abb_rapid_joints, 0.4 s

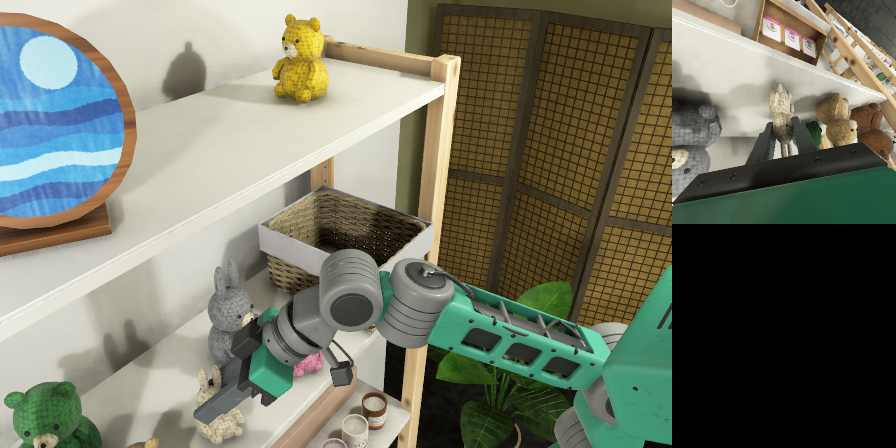R joints -36 -19 13 80 -1 61 1, 460 300 1435, 56 43 -71, -60 80 0, 29. Torso joints 586. Camera 31 600 2010, 51 -69 -52, -81 -59 0
MoveAbsJ [-36.3,-18.9,12.8,80.1,-1.3,60.9,0.7], vmax, fine, tool0;
g_MoveTo 29.1;
Set_torso [585.9];

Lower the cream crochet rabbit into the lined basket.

MoveAbsJ [-34.8,-15.3,9.0,72.4,-1.1,67.5,0.7], vmax, fine, tool0;
g_MoveTo 25.7;
